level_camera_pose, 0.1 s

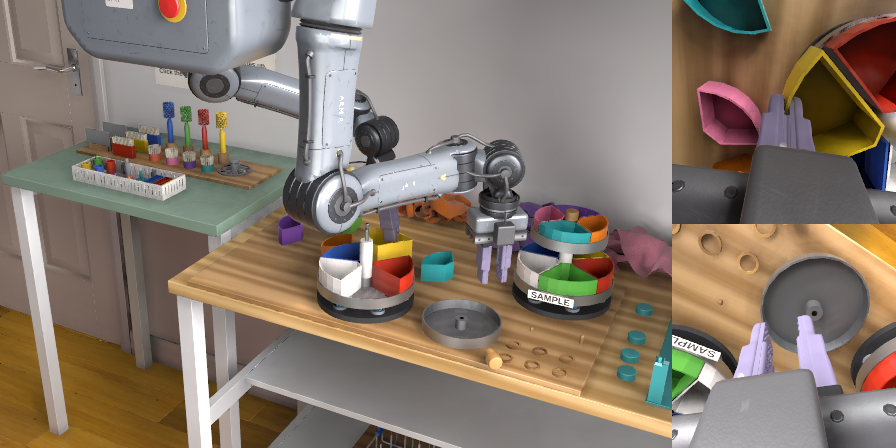R 284 686 1320, 0 100 0, -98 0 -19, 24. L 120 717 1550, 17 98 -10, -52 0 -85, 2. Base. Camera 830, 0 41 91, 100 -1 0
R571672580500600500402500481024 L530679638517598490448500415002 B500500500

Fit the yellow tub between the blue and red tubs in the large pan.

R571672580500600501402500481024 L530679638517598490448500415000
